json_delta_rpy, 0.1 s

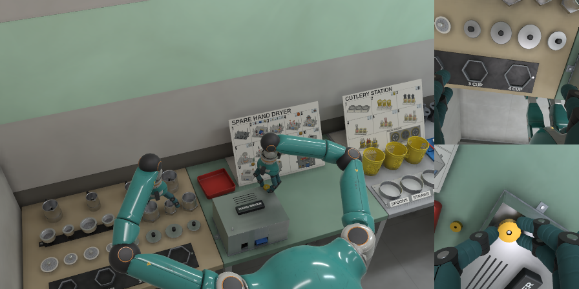R 504 -122 1002, 0 0 -100, -86 -51 0, 20, tips 0 -18 145, 12 20 146, -12 19 146. L 484 328 1085, 0 0 -100, 0 -100 0, 126, tips 0 75 145, 12 -74 147, -12 -74 147. Base. Camera -549 521 2346, 68 -28 -68, -39 -92 -1

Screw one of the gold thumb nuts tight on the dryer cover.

{"right": {"position": {"x": 0.5, "y": -0.4, "z": 0.0}, "rotation": {"roll": 0.0, "pitch": 0.0, "yaw": -11.8}, "grip": 0.03, "thumb": {"thumb_x": 0.0, "thumb_y": 1.1, "thumb_z": -0.6}}}
